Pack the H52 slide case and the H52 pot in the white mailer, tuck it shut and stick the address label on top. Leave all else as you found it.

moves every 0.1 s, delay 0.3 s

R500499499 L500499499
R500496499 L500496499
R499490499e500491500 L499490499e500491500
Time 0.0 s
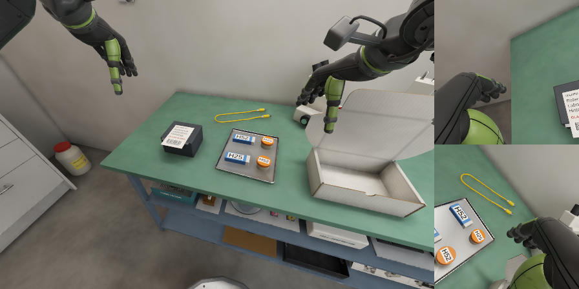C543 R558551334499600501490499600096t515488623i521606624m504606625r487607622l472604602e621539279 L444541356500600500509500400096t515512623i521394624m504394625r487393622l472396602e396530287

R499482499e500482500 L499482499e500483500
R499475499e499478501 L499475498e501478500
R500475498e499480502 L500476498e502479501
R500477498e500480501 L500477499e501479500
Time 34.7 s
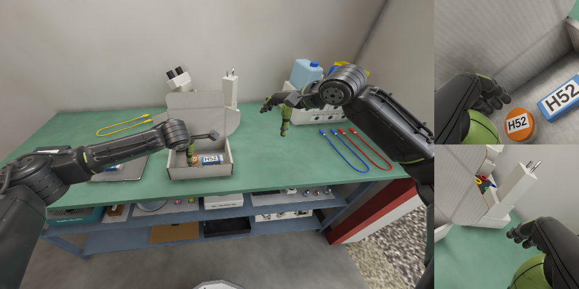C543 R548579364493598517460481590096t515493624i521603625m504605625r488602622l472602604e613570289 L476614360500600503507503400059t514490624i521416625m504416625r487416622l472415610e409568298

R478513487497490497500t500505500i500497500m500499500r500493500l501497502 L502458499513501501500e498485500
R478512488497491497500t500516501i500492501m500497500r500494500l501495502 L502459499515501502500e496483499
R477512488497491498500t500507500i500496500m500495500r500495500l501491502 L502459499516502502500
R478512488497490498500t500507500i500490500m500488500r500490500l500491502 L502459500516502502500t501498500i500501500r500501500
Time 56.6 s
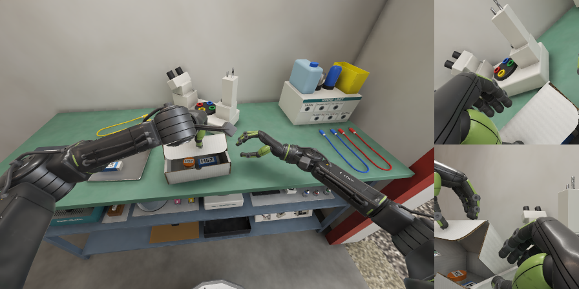C543 R525604358412548503463429560025t515527624i521567626m504567625r487567622l472569609e610597276 L489585352503595530490531405048t515485625i521422625m504422625r488422622l473419609e412569300

R488503507520476486500t500503500i500497500m500497500r500497500l500497500 Lt501499499
R486504508520477486500i500499500m500499500
R486504508519479487500i500500501m500498500
R491501504512486492500t500503500i500499500
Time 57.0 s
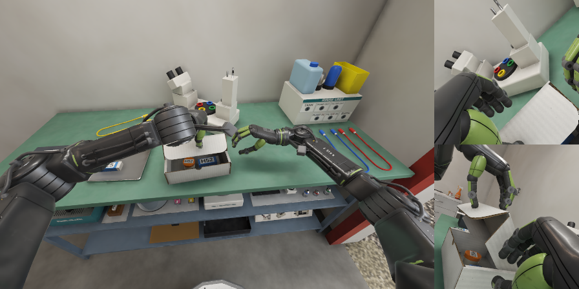C543 R522606361426567491433428520022t515528624i521565625m504566625r487566622l472568609e599592292 L489585352503595530490531405048t515485625i521422625m504422625r488422622l473419609e412569300

Rt500499500i500501500m499500500
Rt500503499i500497499m500499499
Rt500499500i500500501m500499500
R499499499i500500501
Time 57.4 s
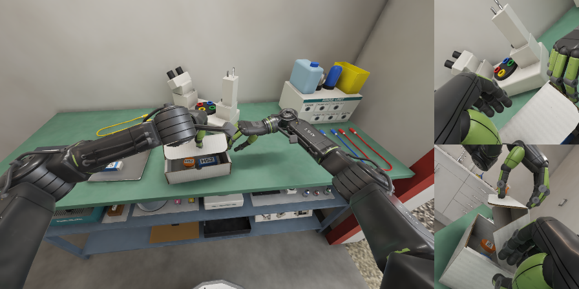C543 R518608364439579490422439487018t515531624i521564625m504564625r487564622l472566609e586584305 L490585352503595530490531405048t516485624i521422625m504422625r488422622l473419609e413569300

Ri500501500 Lt500499501
R498499499
R498500499
hold
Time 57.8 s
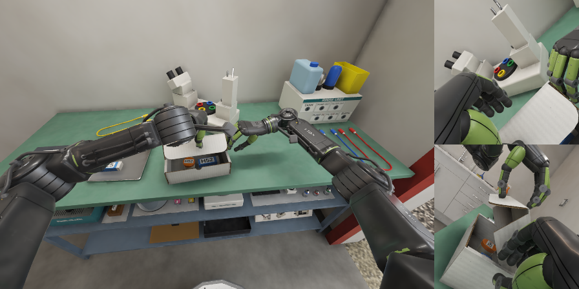C543 R518608364439579490422439487018t515530624i521564626m504563625r487564622l472566609e586584305 L490585352503595531490531405048t515485624i521422625m504422625r488422622l473419609e412569300

R499499499
hold
hold
R496504499501501500500
R494509500
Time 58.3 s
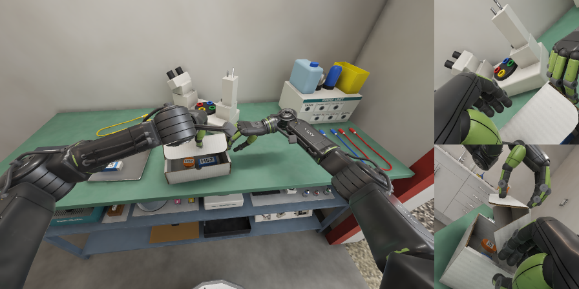C543 R517608364439579490422439487018t515530624i521564625m504563625r487564622l472566609e586584305 L490585352503595530490531405047t515484625i521422625m504422625r488422622l473419609e412569300

R495510499500501500500m500501500
R497509499 L499500499501499500500
L499504499503494500500t500500499
Rm500502501 L499509499504489499500
L499513499504492499500t501501500
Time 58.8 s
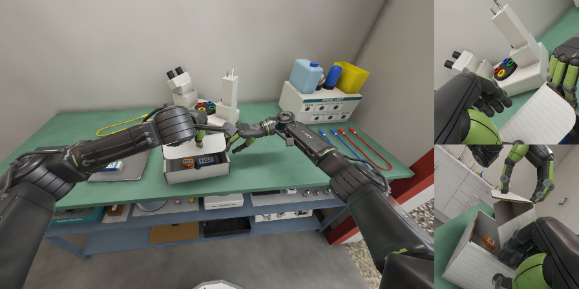C543 R516611364439579491422438488018t515530624i521564625m504562625r487564622l472566609e585586305 L490585352503595530490531405047t515484625i521422625m504422625r488422622l473419609e412569300

Ri500499500 L499515499504497500500
Ri500498500 L499516500
L499516502502500500500t502499500
Rm499502501 L498516503
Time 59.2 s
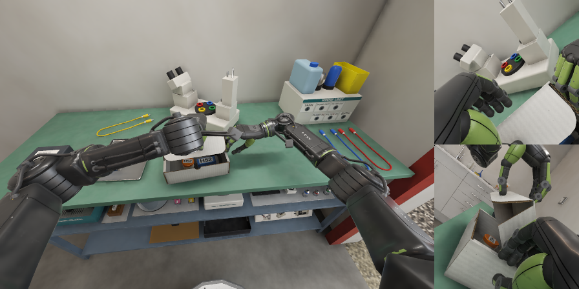C543 R516612365439579491422438488019t515530624i521565625m504563625r487564622l472566609e584586305 L489588352500594535500535406048t514485624i521422625m504422625r488421622l473419609e415572301

L498516503e497506497
Ri500497499 L498516503502500500500t502497500e498506497
Rm500502501 L498516503t501496500e497509496
L498516500503499500500e498510496
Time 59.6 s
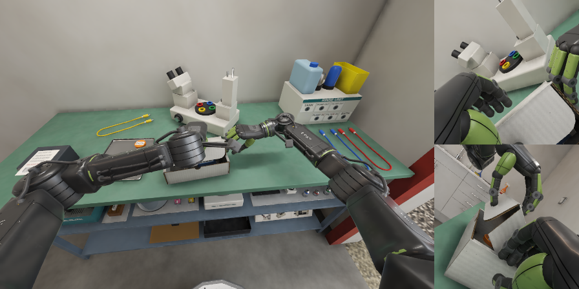C543 R516612365439579491422438488019t515530624i521565626m504563625r487564622l472566609e584586305 L489595353500593537500537407050t515487624i521422625m504422625r488421622l473419609e414576299

Ri500496499 L499514496t501497500i500498500m500498500r500498500l500498500
L500508493495500500500t500497500i500498500m500498500
R500501498m501503501 L500503492487500500500t500499500i500496500m500496500r500496500l500496500
R504495499i500495499 L500503493483500500500
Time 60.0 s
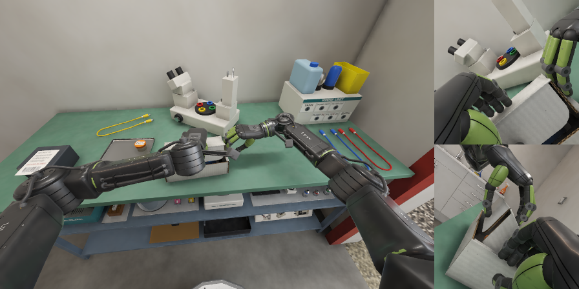C543 R516612365439579491422438488019t515530624i521565626m503563625r487564622l472566609e584586305 L489601353500592540501540408051t516487624i521421625m504422625r488421622l473419609e413579298

R509489500 L501507493483500500500t499503500i500498500m500499499r500496500l500497500
R513485502i500499500m500500501 L501509493483500499500m500501500r500498500
R516485502i500502501m500498500 L501510494483500499500t499503500l500499500
R518485503 L500510496485500500500e505497503
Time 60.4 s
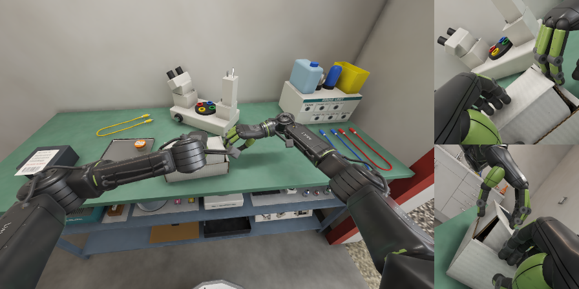C543 R517612365439579491422438488019t515530624i521563625m504565626r487564622l472566609e585586305 L489604350500596526501526404056t516486624i521416625m504415625r488418622l473415609e415579298

R518486503i500502500 L500510497488500500500m500503500
R512491502 L500506498493500499500i500501500m500504500
hold
L499505498498501500500m500505501
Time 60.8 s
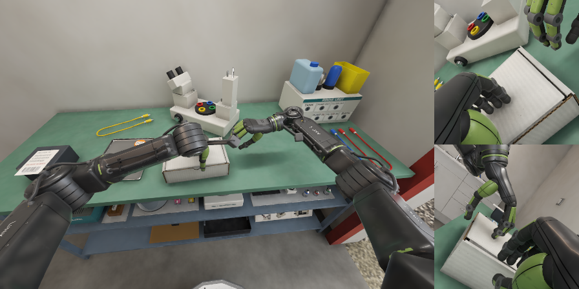C543 R522606366439579491422438488018t515530624i521562625m504565626r487564622l472566609e588583305 L490608348500600505501505400060t515489624i521415625m504413625r488416622l473414609e417578300

Lm500506501
L500505497i500502501
Lm501506501
Lm501506501
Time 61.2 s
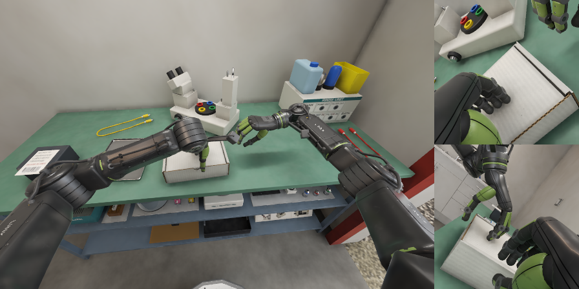C543 R527604367439579491422438488019t515530624i521563625m504564626r487564622l472566609e588581305 L490609348500600498501498400061t515490624i521415625m504413625r488416622l473414609e418578300

Lm501506500
R500498498
hold
R500499499 Li501503500m500499500
